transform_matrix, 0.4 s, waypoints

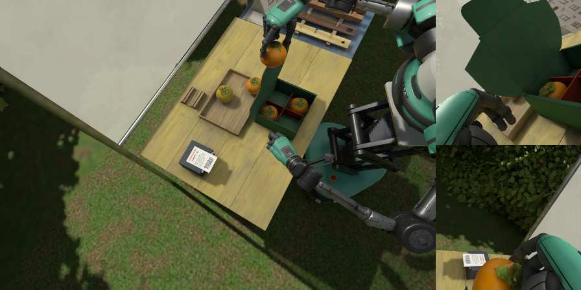R 579 -52 1238, 13 32 -94, 84 47 28, 45, tips 15 6 125, 15 87 126, 6 45 63, -10 43 56, -22 42 51. L 539 146 935, 21 -36 -91, -46 78 -42, 40, tips 15 -19 125, 24 -74 125, 6 -74 125, -10 -40 66, -22 -39 59. Base. Camera 676 453 1809, 10 -33 -94, -99 -4 -10
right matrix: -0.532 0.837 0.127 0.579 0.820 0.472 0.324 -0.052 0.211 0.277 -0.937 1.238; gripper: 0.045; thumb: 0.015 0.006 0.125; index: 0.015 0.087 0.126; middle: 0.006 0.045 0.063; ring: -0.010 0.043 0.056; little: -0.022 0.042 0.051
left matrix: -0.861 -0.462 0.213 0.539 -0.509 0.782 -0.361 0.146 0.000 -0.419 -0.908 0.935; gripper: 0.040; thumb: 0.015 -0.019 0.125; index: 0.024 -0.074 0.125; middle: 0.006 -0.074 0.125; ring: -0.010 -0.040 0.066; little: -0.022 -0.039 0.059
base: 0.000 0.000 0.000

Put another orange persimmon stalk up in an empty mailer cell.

right matrix: -0.417 0.902 0.107 0.532 0.895 0.388 0.219 -0.017 0.156 0.187 -0.970 1.162; gripper: 0.030; thumb: 0.016 0.024 0.124; index: 0.016 0.071 0.125; middle: 0.006 0.044 0.063; little: -0.021 0.041 0.051
left matrix: -0.861 -0.462 0.213 0.539 -0.509 0.781 -0.361 0.146 0.000 -0.419 -0.908 0.936; middle: 0.006 -0.075 0.125; ring: -0.009 -0.040 0.066; little: -0.021 -0.038 0.059
